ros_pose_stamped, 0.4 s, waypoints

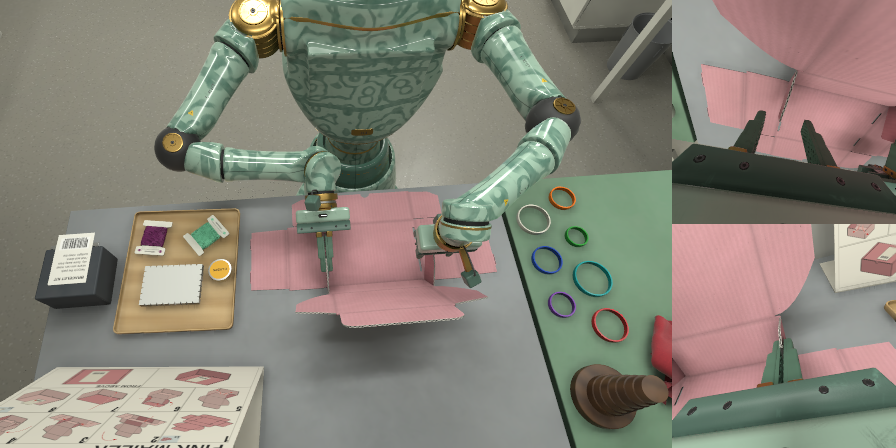R 563 -121 72, 88 2 -47, 2 -100 0, 2. L 562 102 113, -15 0 -99, 1 -100 -1, 50. Base. Camera 883 -135 911, -44 4 -89, 7 100 2
right_pose: {position: {x: 0.5629, y: -0.1206, z: 0.0718}, orientation: {x: -0.857, y: -0.009, z: -0.516, w: 0.007}}
right_gripper: {position: 0.0023}
left_pose: {position: {x: 0.5617, y: 0.1018, z: 0.1125}, orientation: {x: -0.997, y: -0.007, z: 0.075, w: 0.002}}
left_gripper: {position: 0.0504}
base: {forward: 0.0000, left: 0.0000, turn_left: 0.000}

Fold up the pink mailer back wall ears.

right_pose: {position: {x: 0.5593, y: -0.1210, z: 0.0660}, orientation: {x: -0.843, y: -0.010, z: -0.538, w: 0.005}}
right_gripper: {position: 0.0000}
left_pose: {position: {x: 0.5526, y: 0.1010, z: 0.0507}, orientation: {x: -0.997, y: -0.007, z: 0.075, w: 0.002}}
left_gripper: {position: 0.0307}
base: {forward: -0.0001, left: 0.0000, turn_left: 0.000}
